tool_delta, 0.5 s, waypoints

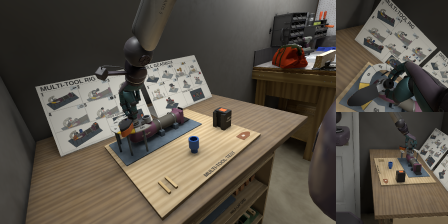R -159 225 539, 1 100 0, -60 0 80, 30, tips 15 24 124, 24 69 126, 7 69 125, -10 40 66, -22 39 60. Base. Camera 373, -5 40 92, 99 12 0

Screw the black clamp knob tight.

R500500503500500511481t501512497i499491498m499493498r500500498l501500498 B500500500
